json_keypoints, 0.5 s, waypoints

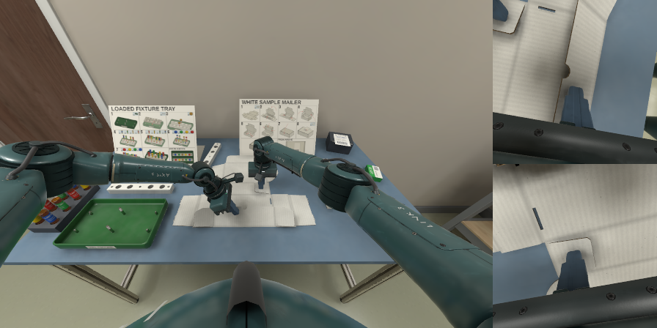R 600 -63 27, 0 -1 -100, 1 100 -1, 0. L 460 41 46, 0 -43 -90, -100 1 -1, 0. Base. Head 0 40. Camera 113 0 563, 76 0 -64, 0 -100 0
{"right": {"points": [600.5, -62.3, 147.0, 600.4, -73.0, 27.0, 600.6, -53.0, 26.9]}, "left": {"points": [459.6, 92.1, 154.0, 449.9, 40.6, 45.6, 469.9, 40.5, 45.7]}, "base": [0.0, 0.0, 0.000], "head": [0.001, 0.701]}

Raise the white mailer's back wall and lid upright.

{"right": {"points": [611.3, -99.7, 204.6, 606.0, -133.1, 84.9, 606.6, -67.8, 84.5]}, "left": {"points": [459.4, 91.0, 149.0, 448.9, 39.9, 40.5, 468.9, 39.7, 40.4]}}
